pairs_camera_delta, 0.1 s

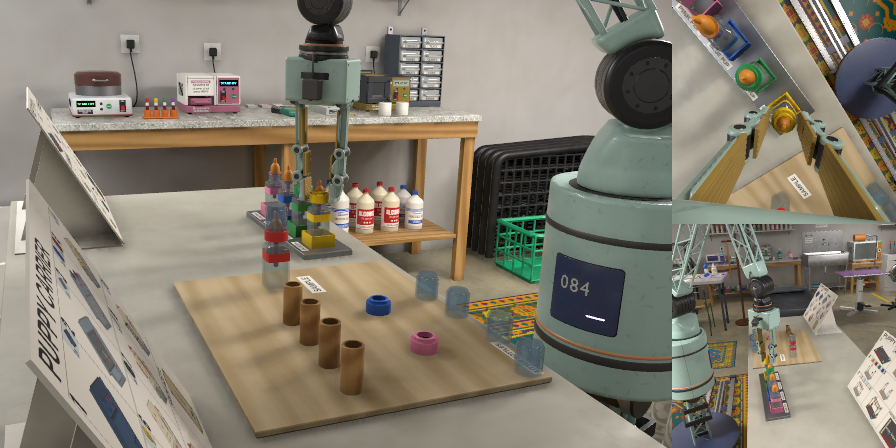R -31 -67 1363, -3 96 26, 94 12 -33, 45. Base. Camera 418, 3 -96 -26

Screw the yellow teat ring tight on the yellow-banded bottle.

position x=+0 y=+0 z=+0 rotation rx=+0.6 ry=-19.3 rz=-5.3 | base forward=+0 left=+0 turn_left=+0.0
